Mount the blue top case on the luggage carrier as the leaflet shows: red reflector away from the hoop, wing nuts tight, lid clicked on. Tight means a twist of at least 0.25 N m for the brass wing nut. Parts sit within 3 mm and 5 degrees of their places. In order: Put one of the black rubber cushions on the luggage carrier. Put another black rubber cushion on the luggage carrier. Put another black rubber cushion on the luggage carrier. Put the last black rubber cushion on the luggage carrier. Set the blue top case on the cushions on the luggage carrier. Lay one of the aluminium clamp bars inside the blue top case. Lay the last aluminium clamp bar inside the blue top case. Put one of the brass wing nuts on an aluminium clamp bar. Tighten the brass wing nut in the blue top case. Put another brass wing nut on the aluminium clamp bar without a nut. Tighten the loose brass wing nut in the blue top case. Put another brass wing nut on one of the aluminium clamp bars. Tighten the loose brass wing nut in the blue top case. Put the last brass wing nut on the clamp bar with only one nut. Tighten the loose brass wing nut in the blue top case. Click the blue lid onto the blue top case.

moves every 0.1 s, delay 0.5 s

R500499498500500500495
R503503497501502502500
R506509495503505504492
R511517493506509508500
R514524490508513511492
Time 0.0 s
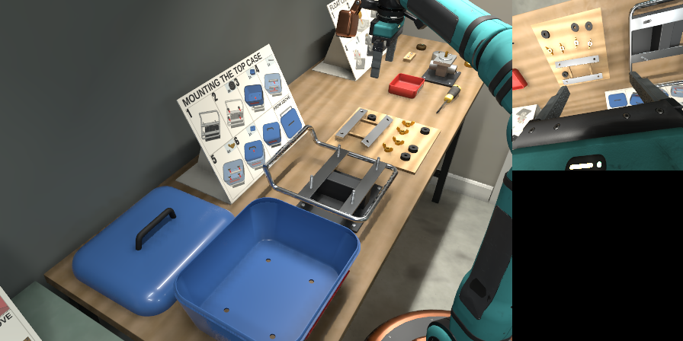C537 R583632539500600500449500414110

R517530489510515513500
R519533488511516514492
R519534488513517514500
R519535488514517513492
R519534488514517512500
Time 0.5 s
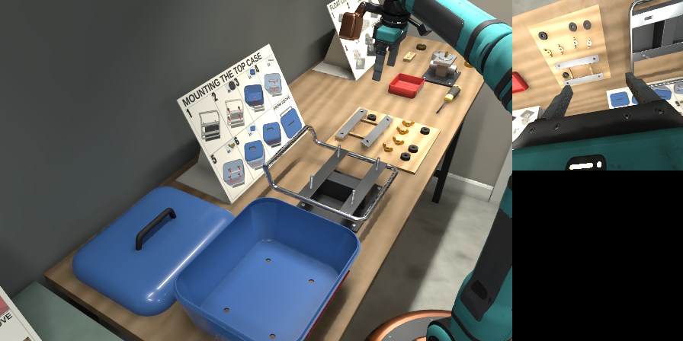C537 R586637538494600504443500418089

R519534488514517512492
R519534488515517511500
R520534488516517510492
R520535488516517509500
R519535488516517509491
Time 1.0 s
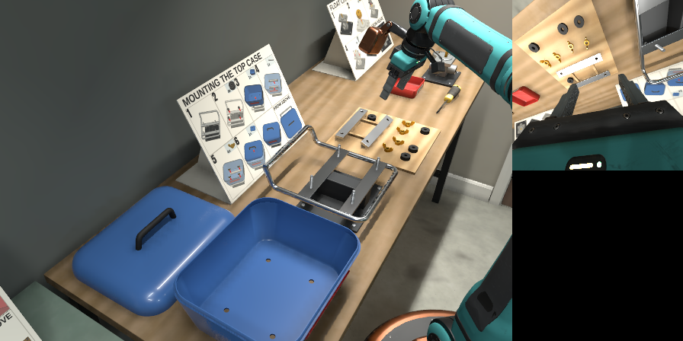C537 R593651533479595524426500433073

R519535489517517508500
R519535489517517507493
R518535490518517506500
R518536490517517505500
R515534493515514504500
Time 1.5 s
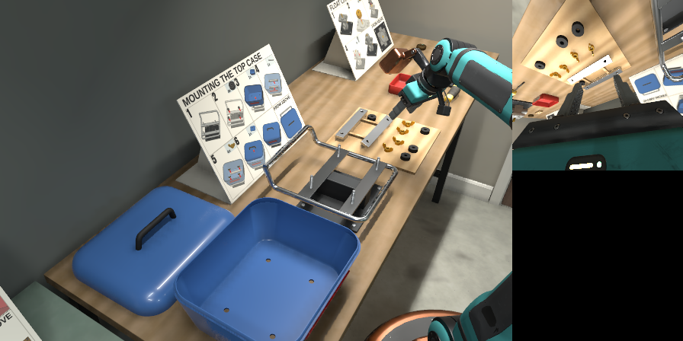C537 R600665529474584547412500452048

R511531496511510503500
R507523499
R504514500503503500503
hold
R501502500500501500497
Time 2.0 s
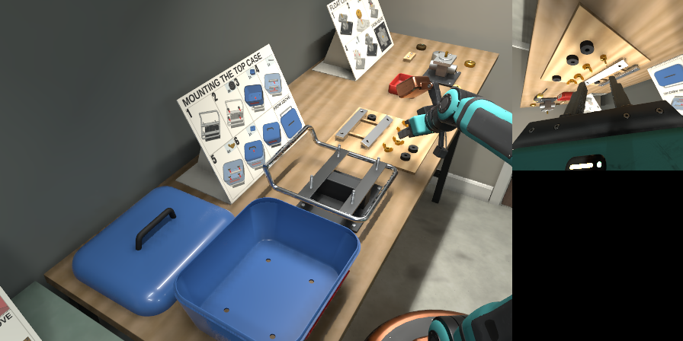C537 R607679526480568570404500473041

R500500500500500500500
hold
hold
hold
hold
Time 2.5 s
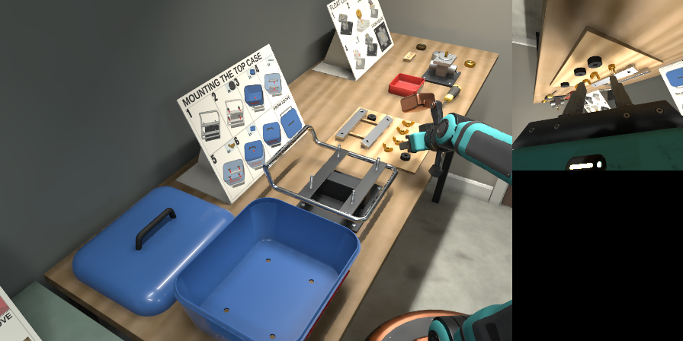C537 R609685525483564575402500478041

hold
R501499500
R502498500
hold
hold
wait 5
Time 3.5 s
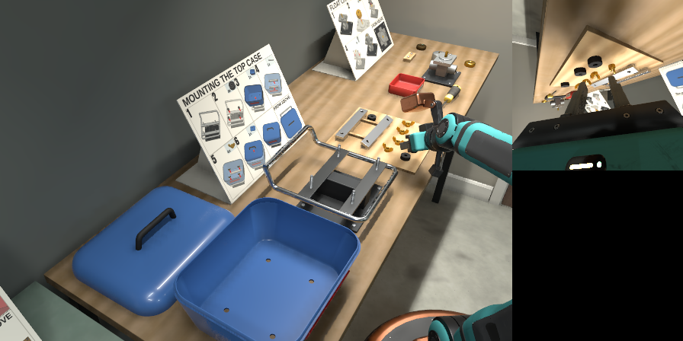C537 R609685526483564575403500478039

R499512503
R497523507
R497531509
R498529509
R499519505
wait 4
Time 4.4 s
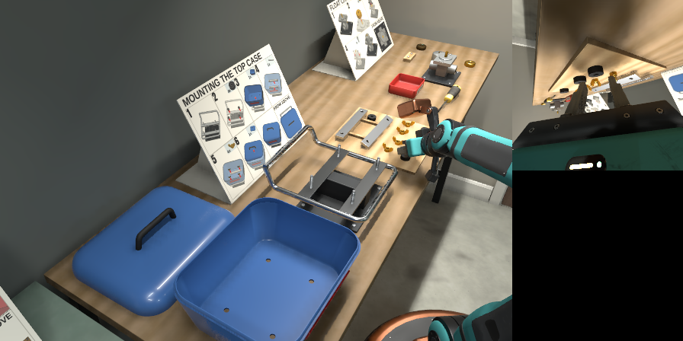C537 R608692528483564575403500478039

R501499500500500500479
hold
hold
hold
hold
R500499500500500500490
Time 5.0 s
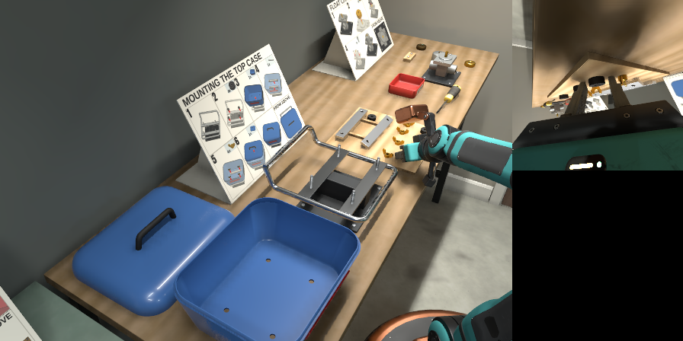C537 R608696529483564575403500478039

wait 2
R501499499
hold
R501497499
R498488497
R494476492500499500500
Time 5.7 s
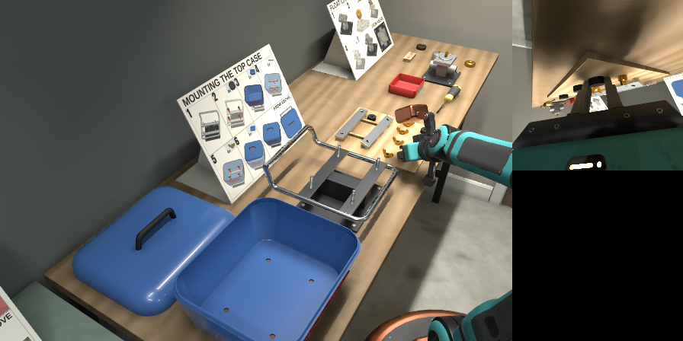C537 R607696529483564575403500478025

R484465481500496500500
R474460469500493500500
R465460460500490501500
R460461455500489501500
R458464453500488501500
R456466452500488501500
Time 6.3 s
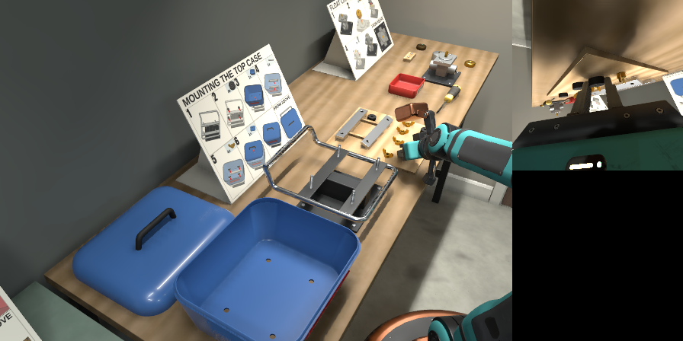C537 R606692528483564575403500477025

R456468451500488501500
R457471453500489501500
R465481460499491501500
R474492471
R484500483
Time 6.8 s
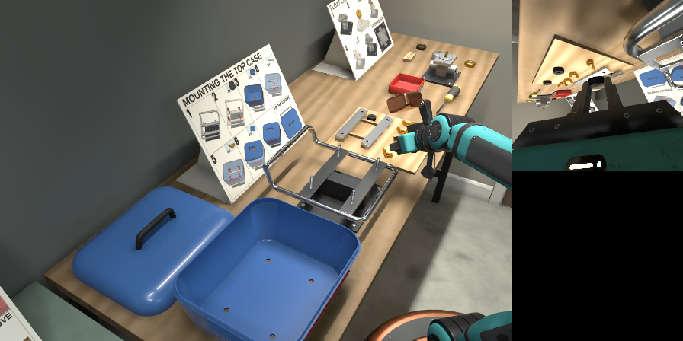C537 R593677512474564572406501465025

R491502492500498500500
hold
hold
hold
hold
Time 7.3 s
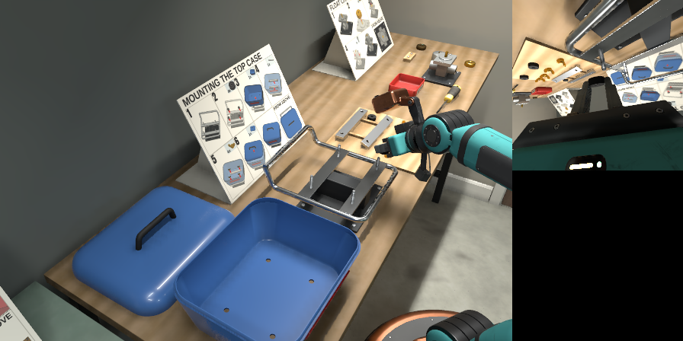C537 R579668496465564569411500454025

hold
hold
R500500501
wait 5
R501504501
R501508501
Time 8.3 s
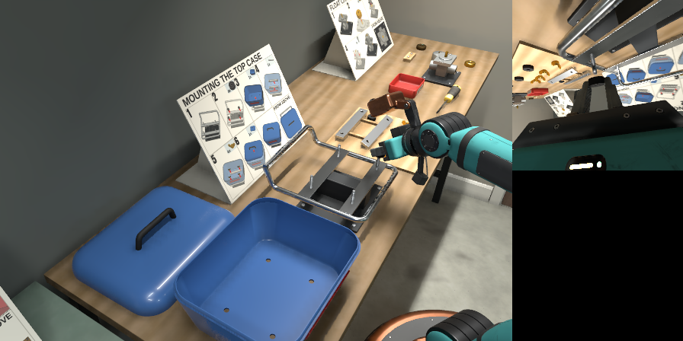C537 R577669495464564568412500453025

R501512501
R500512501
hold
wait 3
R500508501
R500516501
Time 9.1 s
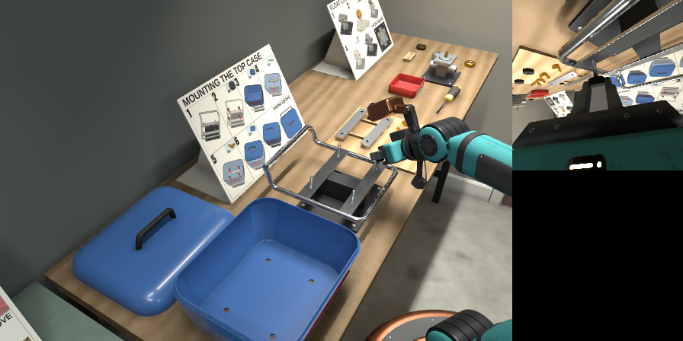C537 R577672495464564568412500453025

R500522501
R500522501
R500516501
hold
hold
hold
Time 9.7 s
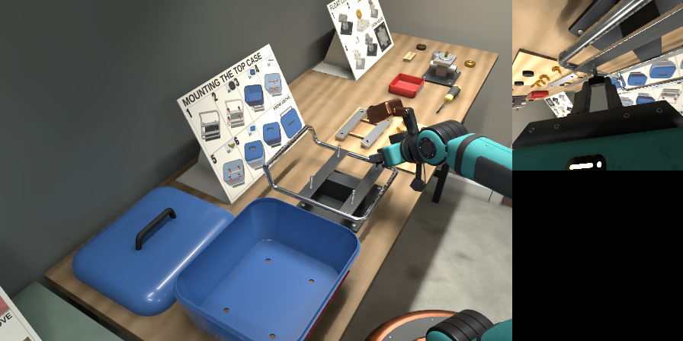C537 R577675495464564568412500453025

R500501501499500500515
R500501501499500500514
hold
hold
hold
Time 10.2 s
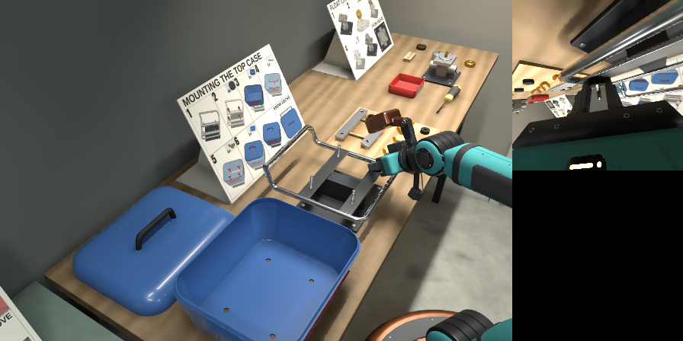C537 R577680495464564568412500453025

hold
R500501501500500500500
hold
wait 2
R503490496
R507479492
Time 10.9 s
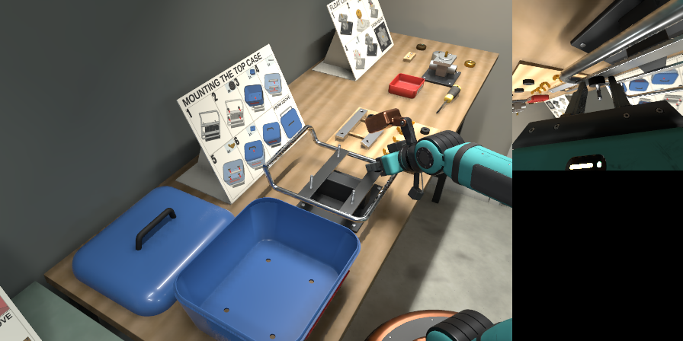C537 R577680495464564568412500453039

R515465493500502500500
R523459500500504500500
R532467518500507500500
R538479535500509500500
R542493548500510500500
R544502553501511500500
R545510554501511500500
R545516554501511500500
